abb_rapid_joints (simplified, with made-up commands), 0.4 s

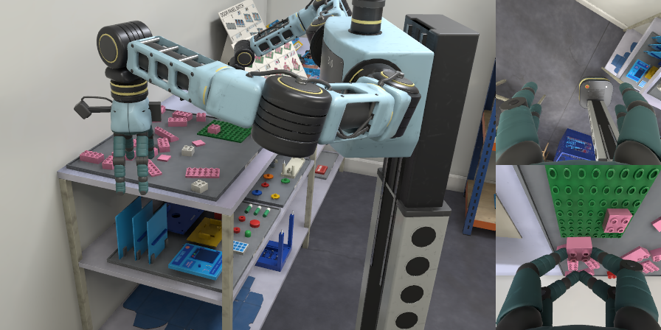R joints 67 111 -98 101 77 -31 -63, 357 -629 87, 45 -23 -86, 43 90 -1, 25, tips 18 -19 130, 19 22 130, -19 6 126, -19 -4 125. L joints 106 48 -94 91 -79 98 -47, 504 236 292, 0 0 -100, 0 -100 0, 112, tips 19 66 131, 19 -66 131, -19 -66 131, -19 66 131. Torso joints 719. Base. Camera 379 1081 728, -8 -89 -45, -100 7 2
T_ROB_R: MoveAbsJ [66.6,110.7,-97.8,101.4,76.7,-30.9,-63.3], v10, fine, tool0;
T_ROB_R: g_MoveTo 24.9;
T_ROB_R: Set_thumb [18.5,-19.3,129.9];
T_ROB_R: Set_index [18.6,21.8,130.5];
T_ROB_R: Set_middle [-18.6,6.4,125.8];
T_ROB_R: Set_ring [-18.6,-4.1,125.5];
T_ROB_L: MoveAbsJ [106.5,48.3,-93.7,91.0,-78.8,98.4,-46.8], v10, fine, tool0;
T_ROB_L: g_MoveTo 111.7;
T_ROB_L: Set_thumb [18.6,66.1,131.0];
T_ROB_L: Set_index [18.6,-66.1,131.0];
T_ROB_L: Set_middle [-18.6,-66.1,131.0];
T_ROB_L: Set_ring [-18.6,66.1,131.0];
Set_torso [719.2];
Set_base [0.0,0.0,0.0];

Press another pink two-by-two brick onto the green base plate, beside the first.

T_ROB_R: MoveAbsJ [66.7,111.1,-102.9,101.7,73.9,-26.5,-60.4], v80, fine, tool0;
T_ROB_R: g_MoveTo 10.3;
T_ROB_R: Set_thumb [18.5,3.4,121.0];
T_ROB_R: Set_index [18.6,-14.1,112.4];
T_ROB_R: Set_middle [-18.6,-10.7,116.1];
T_ROB_R: Set_ring [-18.6,12.4,115.7];
T_ROB_L: MoveAbsJ [106.5,48.3,-93.7,91.0,-78.8,98.3,-46.8], v10, fine, tool0;
